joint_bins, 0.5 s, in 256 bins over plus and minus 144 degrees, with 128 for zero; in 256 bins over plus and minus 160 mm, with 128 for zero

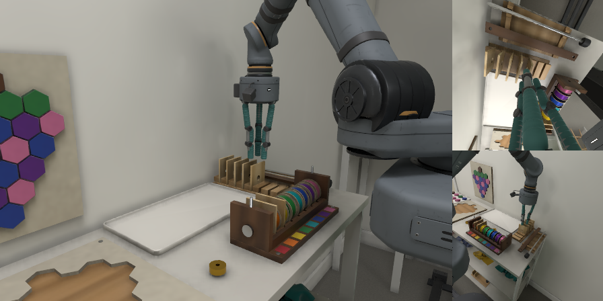R joints -45 75 30 95 -17 64 -18, 504 -87 106, 1 0 -100, -50 -87 0, 24. Torso joints 737. Base. Camera 53 609 308, 61 -76 -23, -78 -63 0

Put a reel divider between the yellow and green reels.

127 129 130 129 129 125 129 48 128 128 128 128
